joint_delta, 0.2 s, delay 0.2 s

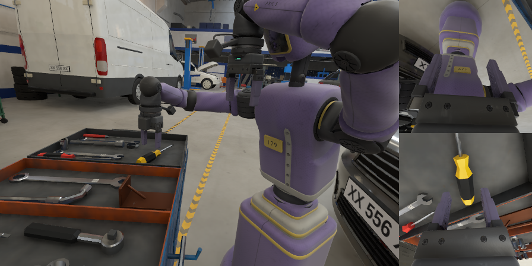R joints 91 64 -61 99 86 -106 1, 411 -275 740, 0 0 -100, -53 85 0, 44. L joints 142 13 -76 96 131 -105 94, 286 -18 921, -4 0 -100, 0 -100 0, 68. Torso joints 104. Camera 608 306 970, -53 -80 -30, -84 53 7

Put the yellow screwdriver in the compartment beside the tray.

R435505482499466577485500
